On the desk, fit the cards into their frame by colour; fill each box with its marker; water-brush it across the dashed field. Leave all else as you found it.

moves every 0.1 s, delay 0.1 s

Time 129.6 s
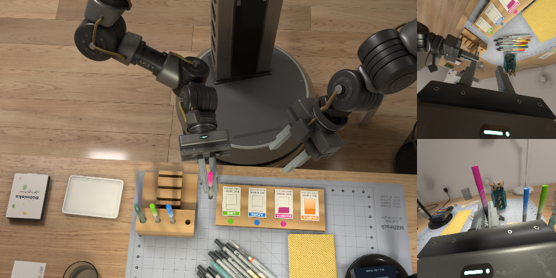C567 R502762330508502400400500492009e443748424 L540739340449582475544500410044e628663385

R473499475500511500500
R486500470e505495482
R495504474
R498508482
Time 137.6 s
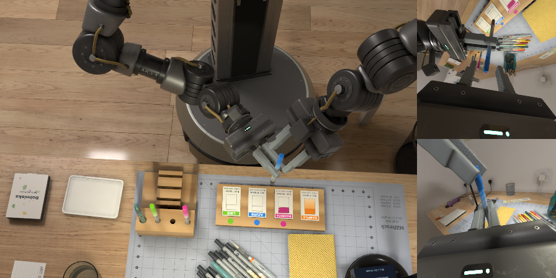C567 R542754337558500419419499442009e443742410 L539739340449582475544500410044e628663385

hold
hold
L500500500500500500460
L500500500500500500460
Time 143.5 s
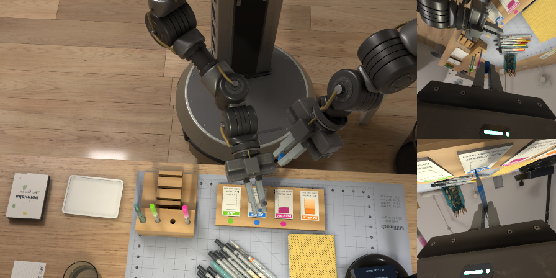C567 R531785324519520404598500519009e480760440 L540739340449582475544500410010e628663385

R507500501
R514501501
R518500500
R516500500
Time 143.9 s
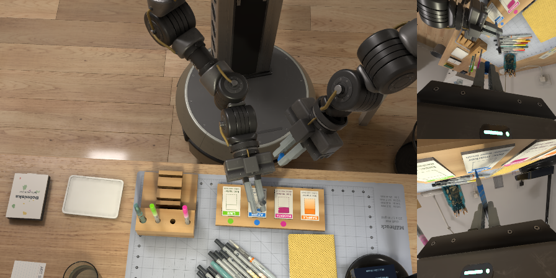C567 R533785325518520404598501519009e482760440 L539739340449582475544500410010e628663385

R511500500
R504500501
R494500502
R486500502
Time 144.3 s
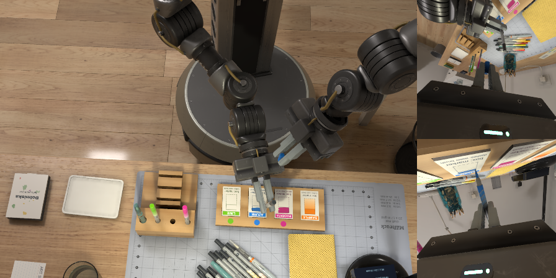C567 R537785325518520404598500519009e485760440 L540739340449582475544500410010e628663385

R482500501
R484500501
R489500502
R497500502
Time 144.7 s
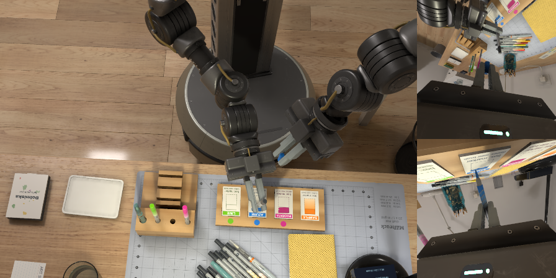C567 R532785325518520404598500519009e481760441 L539739340449582475544500410010e628663385

R507500501
R514500500
R518500499
R516500499
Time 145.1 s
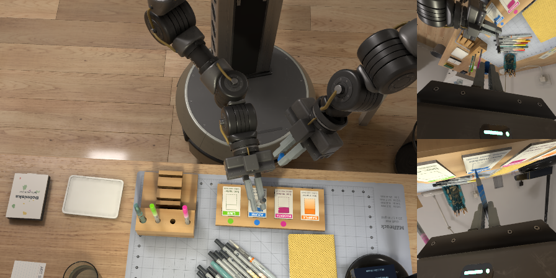C567 R533785326518520404598500519009e482760441 L539739340449582475544500410010e628663385

R511500500
hold
R500498500
R499495500
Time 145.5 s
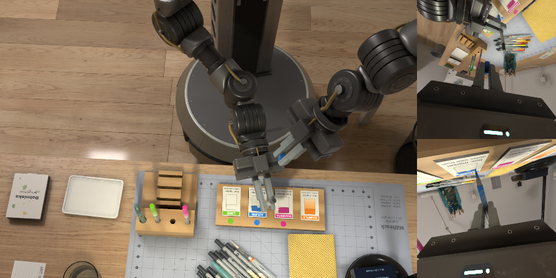C567 R538785326518520404598500519009e486760440 L540739340449582475544500410010e628663385

R495492503
R492491507
R491492507
R493495505
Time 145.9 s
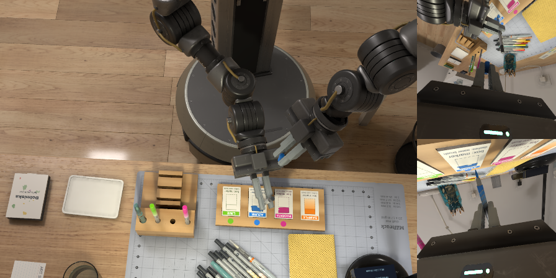C567 R536783327518520404598500519009e484760442 L540739340448582475544500410010e628663385

hold
hold
hold
R500499500
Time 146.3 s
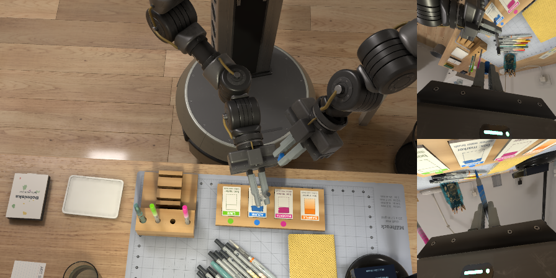C567 R534782328518520404598500519009e482761443 L540739340449582475544500410010e628663385

hold
R500497500499499501500
R500493501498498504500e493500497
R501488502496495513500e487500494
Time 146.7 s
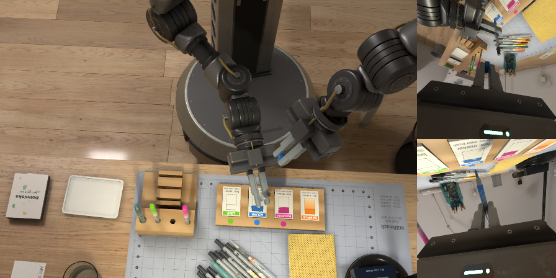C567 R534781328519520404598501520009e481760443 L540739340449582475544500410010e628663385

R502487503492491526500e480499490
R504488504487487538500e475497486
R505491505484485545500e472495482
R505492505482485549500
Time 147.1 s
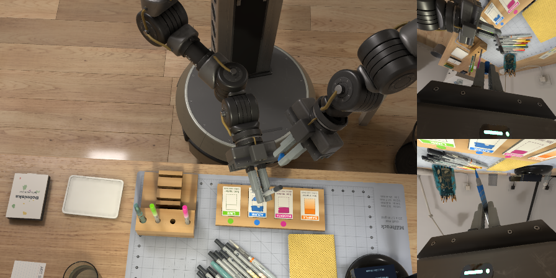C567 R535776329525517404587540529009e472760438 L540739340449582475544500410010e628663385

R504493505481485549500
R504492505480485549500
R505493506479486548500
R505493506477486548500
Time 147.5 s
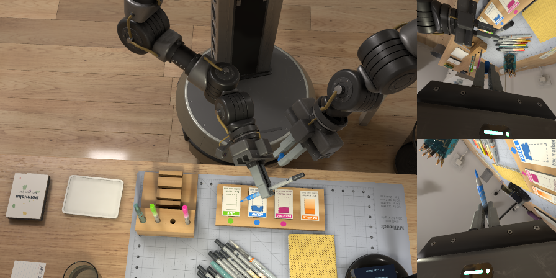C567 R537773331534513407537589526009e462757431 L540739340449582475544500410010e628663385

R505493506475487547500
R504492506474487547500
R505492506473488546500
R504492505472489545500
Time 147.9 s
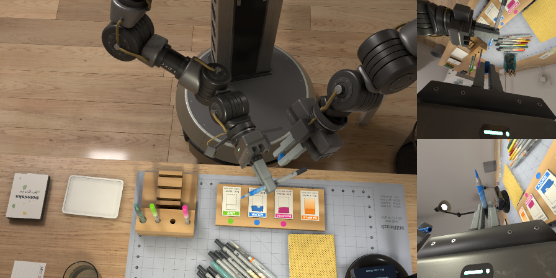C567 R539771333543509410473596496009e454753424 L540739340449582475544500410010e628663385

R505493506471490545500e485487479
R505493506470490545500
R505493506469490544500
R504492505469491541500
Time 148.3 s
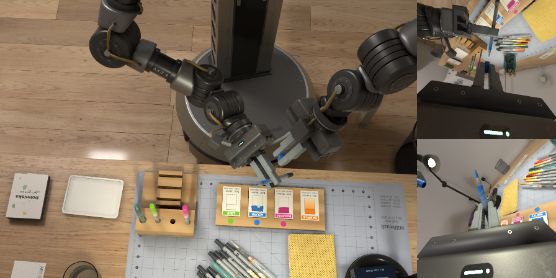C567 R541768335551505414432563463009e450749418 L540739340449582475544500410010e628663385

R503491505471493537500
R503491504478495527500
R502492503487497516500
R501494501495498506500
